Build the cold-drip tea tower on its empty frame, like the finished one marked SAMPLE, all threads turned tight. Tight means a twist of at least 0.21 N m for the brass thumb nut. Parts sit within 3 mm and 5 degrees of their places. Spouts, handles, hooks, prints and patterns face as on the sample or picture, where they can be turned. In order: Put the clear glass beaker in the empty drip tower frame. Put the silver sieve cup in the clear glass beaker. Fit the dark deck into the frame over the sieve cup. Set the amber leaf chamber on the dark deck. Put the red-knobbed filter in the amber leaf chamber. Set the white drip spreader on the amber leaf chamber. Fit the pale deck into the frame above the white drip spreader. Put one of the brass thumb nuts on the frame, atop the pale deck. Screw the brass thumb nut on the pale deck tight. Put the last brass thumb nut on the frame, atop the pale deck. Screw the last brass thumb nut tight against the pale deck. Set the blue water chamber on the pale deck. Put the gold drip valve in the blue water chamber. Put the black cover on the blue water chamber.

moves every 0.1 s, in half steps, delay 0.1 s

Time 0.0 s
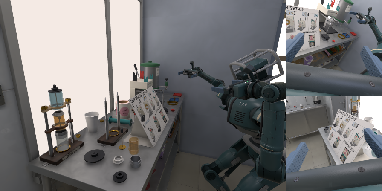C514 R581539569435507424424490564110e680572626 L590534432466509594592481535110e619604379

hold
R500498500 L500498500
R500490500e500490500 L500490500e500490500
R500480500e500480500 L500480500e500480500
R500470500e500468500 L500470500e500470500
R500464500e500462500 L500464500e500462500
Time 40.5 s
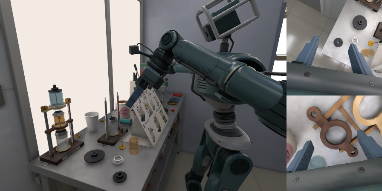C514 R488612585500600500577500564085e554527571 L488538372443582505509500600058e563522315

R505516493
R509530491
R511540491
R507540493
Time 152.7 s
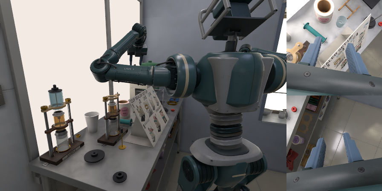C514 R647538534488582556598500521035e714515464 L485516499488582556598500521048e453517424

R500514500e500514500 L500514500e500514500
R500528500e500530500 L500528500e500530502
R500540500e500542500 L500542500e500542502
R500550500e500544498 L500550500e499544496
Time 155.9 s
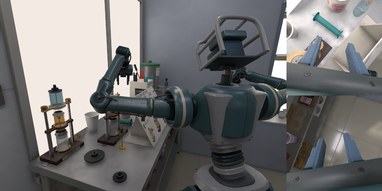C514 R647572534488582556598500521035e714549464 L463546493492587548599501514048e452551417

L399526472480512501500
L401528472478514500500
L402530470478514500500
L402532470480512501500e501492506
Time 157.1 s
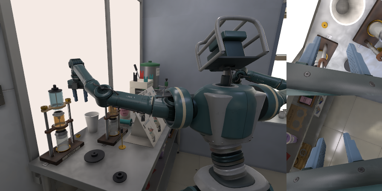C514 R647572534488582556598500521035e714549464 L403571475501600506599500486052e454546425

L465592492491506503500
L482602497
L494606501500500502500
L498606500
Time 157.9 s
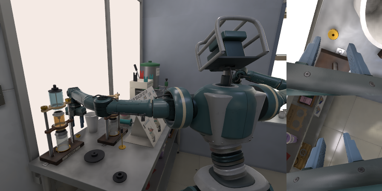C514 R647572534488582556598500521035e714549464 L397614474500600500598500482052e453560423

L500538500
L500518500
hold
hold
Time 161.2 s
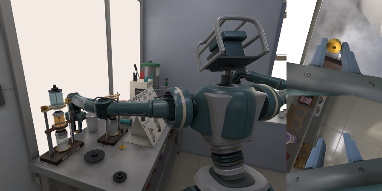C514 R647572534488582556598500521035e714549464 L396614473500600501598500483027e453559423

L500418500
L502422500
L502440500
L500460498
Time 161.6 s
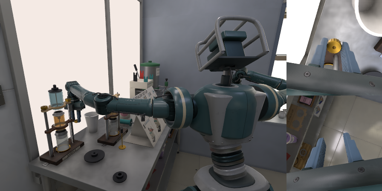C514 R647572534488582556598500521035e714549464 L396599473500600501598500482027e453555425

L500480500
hold
L500500500
hold
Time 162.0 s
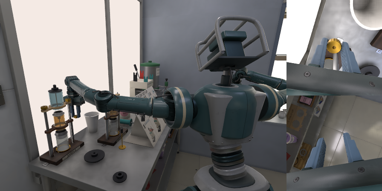C514 R647572534488582556598500521035e714549464 L396593473500600501598500482027e453553426

hold
R500494500e500490498 L500492500e500486500
R500480500e500478498 L500480500e498476498
R500464500e500466500 L500466500e500464500
R500456500e500460502 L500456500e502460502
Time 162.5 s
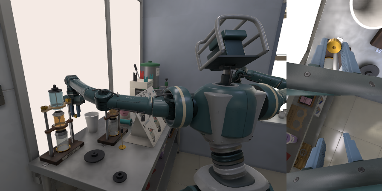C514 R647569534488582556598500521035e714545464 L396590473500600501598500482027e453549426

R500454500e500460502 L500452502e501458504
R500454500e500460502 L500454500e500458502
R502458500e500458500 L500458498e500458500
R502458500e500458500 L500460500e500458500
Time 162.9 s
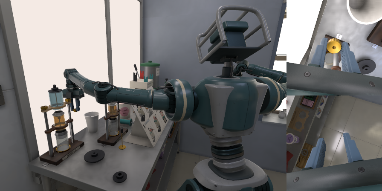C514 R647559534488582556598500521035e714536464 L396580473500600501598500482027e453540426

R500460500e500458500 L500458500e500458500
R500458500e500456500 L500456500e500456500
R500458500e500456500 L500458500e500456500
R500454500e500454500 L500454500e500454500
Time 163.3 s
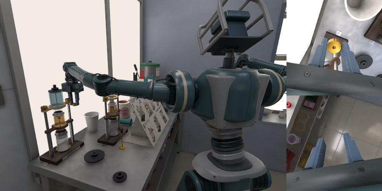C514 R647552534488582556598500521035e714529464 L396573473500600501598500482027e453533426

R500456500e500454500 L500454500e500454500
R500454500e500454500 L500454500e500454500
R500462500e500456498 L500462500e500458498
R500472500e501462496 L500472500e499464496
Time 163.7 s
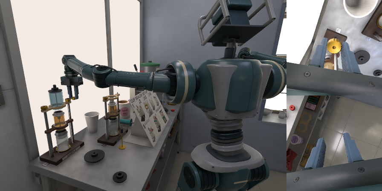C514 R647541534488582556598500521035e714517464 L396562473500600501598500482027e453521426

R500486500 L500486500
hold
hold
hold
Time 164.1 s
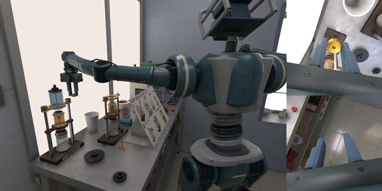C514 R647538534488582556598500521035e714515464 L396560473500600501598500483027e453519426

hold
L509496506
L522496512
L545492523500502500500
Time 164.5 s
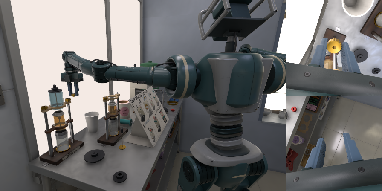C514 R647538534488582556598500521035e714515464 L398559474500600501598500482027e453519424

L564490533500504500500
L579488539500506500500
L586486544500506500500
L591486549500506498500
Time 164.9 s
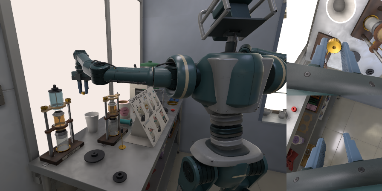C514 R647538534488582556598500521035e714515464 L414557482499600501598501479027e452520420

L592486547500508498500
L592488547500508498500
L590486547500508500500
L591486549500508500500
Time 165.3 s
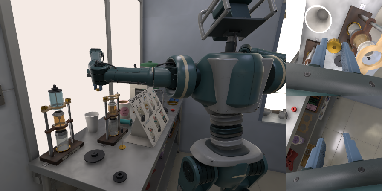C514 R647538534488582556598500521035e714515464 L433554492499600501596501473027e453521422

L591486549500508500500
L591488549500508498500
L590488547500508498500e509488544
L590488547500508498500
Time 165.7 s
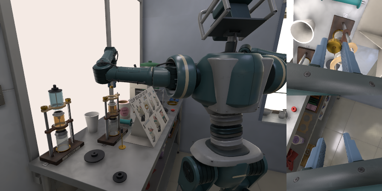C514 R647538534488582556598500521035e714515464 L450552501500600501595500469027e454520428

L588486547500508500500
L582488544500506500500
L573488538500504500500
L552492527
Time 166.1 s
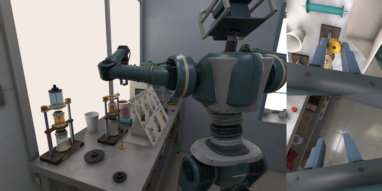C514 R647538534488582556598500521035e714515464 L468550510500600500593501464027e456518438

L532496515
L515498506
hold
hold
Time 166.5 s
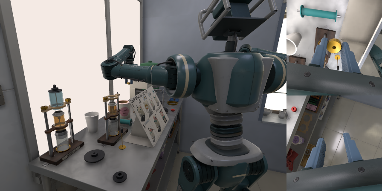C514 R647538534488582556598500521035e714515464 L474549513500600500593500464027e458518443

hold
B500500502
B501498508
B503496518
B504493529
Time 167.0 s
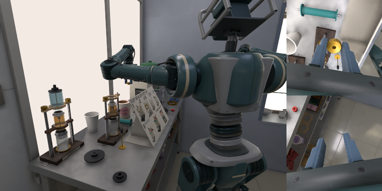C514 R645538535487582556597500523035e714515465 L473549512500600500594500465027e458518442

L500500502 B505491538
B506490547
B507488555
B509487562
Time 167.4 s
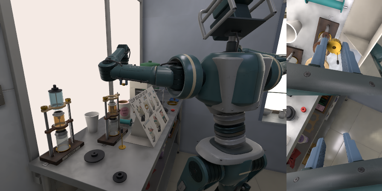C514 R631538545479582554593500536035e708515487 L463549498500600500598500478027e459518427

B510485568
B510484574
B511483578
B511483581
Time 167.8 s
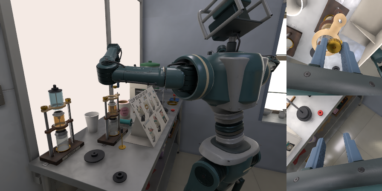C514 R608538557468582548584500555035e695515516 L453549476500600500600500499027e464518405

B512482583
B512482583
B512482583
B511483581
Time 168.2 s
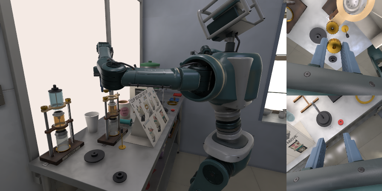C514 R578538565458582539568500574035e673515546 L448549448499600500597500524027e476518382

B511483578
B511484574
B510485569
B508487562
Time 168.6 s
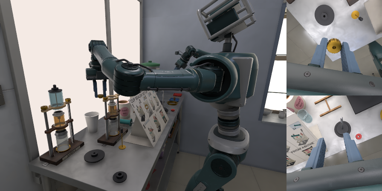C514 R550538565450582529550500587035e647515567 L449549422499600500590500544027e491518364

B507488555
B506490547
B505491539
B504493530
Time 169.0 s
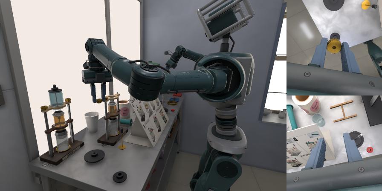C514 R534538561447582522538500592035e631515576 L453549407499600500583500556027e500518356

B503496520
B502498509
hold
hold
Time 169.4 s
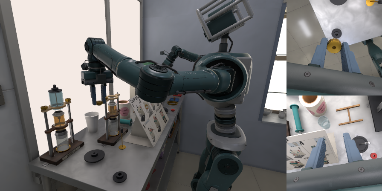C514 R528538560446582519534500594035e622515580 L454549402500600500580500560027e505518352

hold
hold
hold
hold
L501496513e496492506
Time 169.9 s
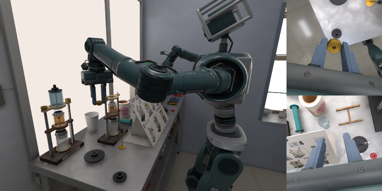C514 R528538560446582519534500594035e623515580 L454549402500600500580500560027e505518352

L503492529e491484515
L503488555500502500500e484480528
L506484578500504500500e477468544
L508480596500506500500e471468560
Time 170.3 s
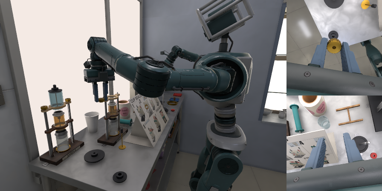C514 R528538560446582519534500594035e623515580 L455547412500600500581500559027e502514358

L509478605500508500500e469466571
L508480607500508500500e474466574
L510482606500508500500e477472579
L509484609503508501500e479478585
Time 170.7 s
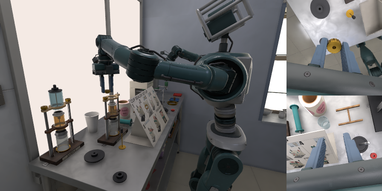C514 R528538560446582519534500594035e623514580 L456543432500600499584501555027e498508369

L509486609503508501500e481484590
L508490607500508500500
L511494608500508500500
L511498608500508500500
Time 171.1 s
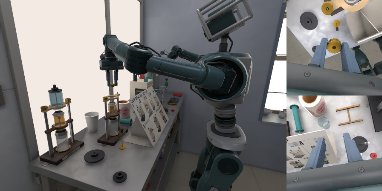C514 R528538560446582519534500594035e623515580 L459540457500600500587500549027e494504394

L509504609501508502500
L508514607501508502500
L508524603502506499500
L508540588502506499500
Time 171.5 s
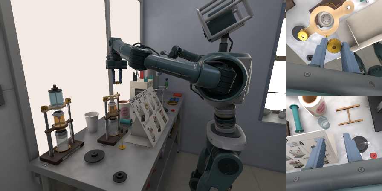C514 R528538560446582519534500594035e623515580 L460543480500600500590500544027e496504416

L506552567
L501548539501502502500
L500536515
L499518503
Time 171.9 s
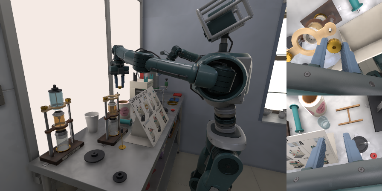C514 R528538560446582519534500594035e623515580 L461551490499600500590500543027e498508424

hold
hold
hold
L493500503
L483504505
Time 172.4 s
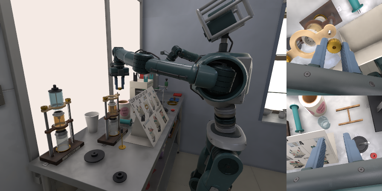C514 R528538560446582519534500594035e623515580 L461553490499600500590500543027e498509425

L481510506
L484514504498500501500
L491514504
L496512502
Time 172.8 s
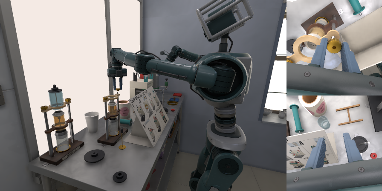C514 R528538560446582519534500594035e623515580 L458555491499600500590501543027e500510429

L500510500
L500510500
L500512500
L500512500
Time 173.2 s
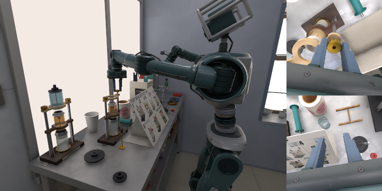C514 R528538560446582519534500594035e623515580 L457557491499600500590501543027e499511429

L500510500
L500508500
hold
hold
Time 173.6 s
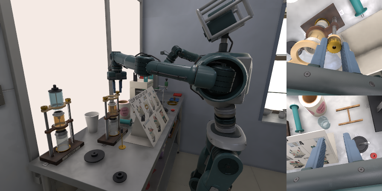C514 R528538560446582519534500594035e623515580 L457559491499600500590501543027e499512429

hold
L500502500500508500500
L500502500500544500500
L500502500500582500500
L500502500500602500500
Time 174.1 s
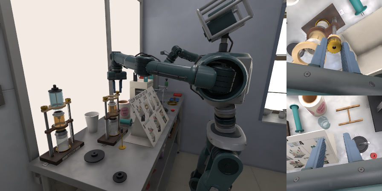C514 R528538560446582519534500594035e623515580 L457559491499600500595501531027e499512429

L500502500500606500500
L500502500500606500500
L500500500500606500500
L500500500500606500500
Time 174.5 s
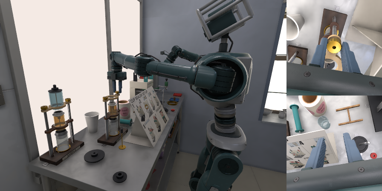C514 R528538560446582519534500594035e623515580 L457559491500600500586501449027e499513429

L500500500500606500500
L500500500500606500500
L500500500500608500500
L500500500500608500500
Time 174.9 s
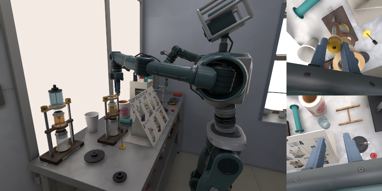C514 R528538560446582519534500594035e623515580 L457559491500600500527500404027e499513429

L500500500500606500500
L500500500500606500500
L500500500500600500500
L500500500500564500500
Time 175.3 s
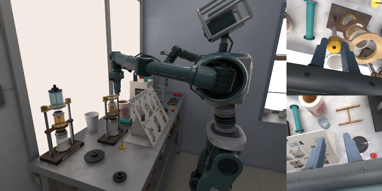C514 R528538560446582519534500594035e623515580 L457559491500600500452500412027e499513429

L500500500500524500500
hold
hold
L501500502500500500511
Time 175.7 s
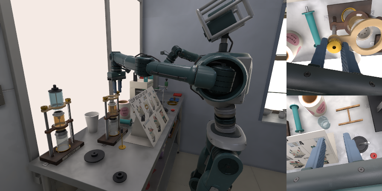C514 R528538560446582519534500594035e623515580 L457559491500600500436500423027e499513429

hold
hold
hold
L499500498500494500500
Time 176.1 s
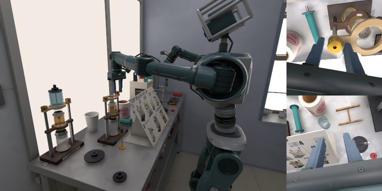C514 R528538560446582519534500594035e623515580 L457559491500600500436500423038e499513430

L499500498500458500500
L500500500500418500500
L500500500500396500500
L500500500500392500500
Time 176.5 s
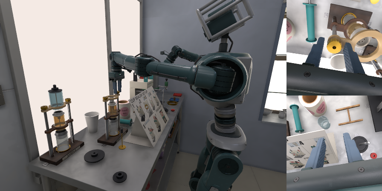C514 R528538560446582519534500594035e623515580 L457559491500600500480500402038e499513429

L498500501500392500500
L498500501500394500500
L500500500500394500500
L500500500500392500500
